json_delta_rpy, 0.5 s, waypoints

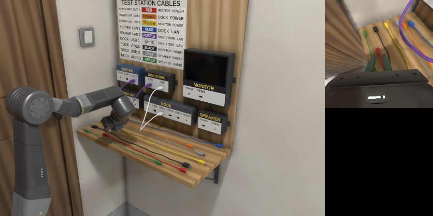R 550 144 854, 20 69 -70, 97 -26 1, 21. Base. Camera -201 -777 1426, 72 58 -37, 63 -78 0

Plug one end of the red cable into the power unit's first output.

{"arm": {"position": {"x": 6.0, "y": 23.2, "z": -16.3}, "rotation": {"roll": 0.0, "pitch": -0.1, "yaw": 0.9}}, "base": {"forward": 0.2, "left": 0.0, "turn_left": 0.0}}
